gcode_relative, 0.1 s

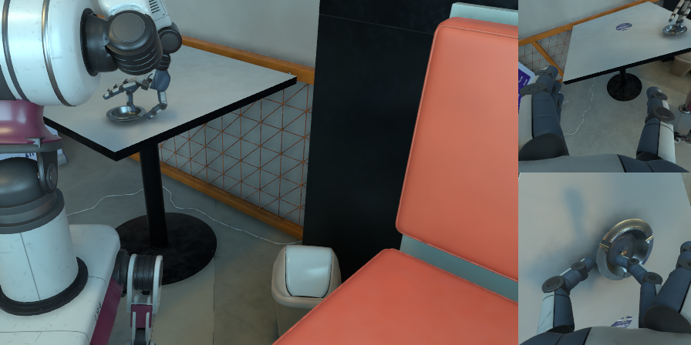R 508 -168 777, 3 39 -92, 6 92 39, 30, tips 0 -25 145, 23 102 129, 0 23 147, -23 102 129. L 496 454 942, 64 -66 -38, -76 -58 -28, 126, tips 0 76 145, 23 -74 147, 0 -74 147, -23 -74 147. Camera -817 -440 1334, 86 -5 -50, -5 -100 1

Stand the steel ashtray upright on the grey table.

T1 G91 G1 X-0.2 Y-3.0 Z8.6 A0.8 B-0.2 C0.0 S45.0
